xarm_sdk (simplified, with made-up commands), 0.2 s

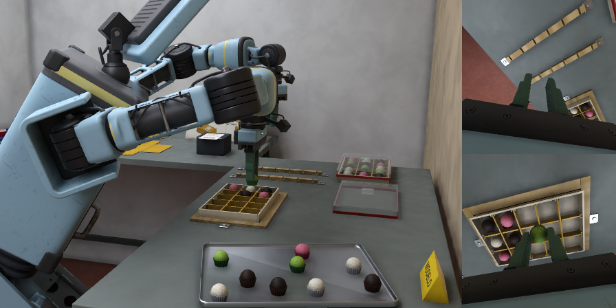R 469 -59 98, 0 0 -100, -41 -91 0, 29. L 590 304 171, 0 0 -100, 35 -94 0, 25. Base. Camera 221 -1430 458, 14 97 -22, 99 -14 1
right.set_servo_cartesian([468.9, -58.6, 98.4, 179.9, 0.0, -24.0])
right.set_gripper_position(221)
left.set_servo_cartesian([590.3, 304.4, 171.4, -179.9, 0.2, 20.7])
left.set_gripper_position(195)
base.move(0.0, 0.0, 0.0)

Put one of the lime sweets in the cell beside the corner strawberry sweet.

right.set_servo_cartesian([448.1, -12.6, 94.3, 180.1, 0.1, -23.9])
right.set_gripper_position(215)
left.set_servo_cartesian([590.2, 304.5, 171.5, -179.9, 0.2, 20.7])
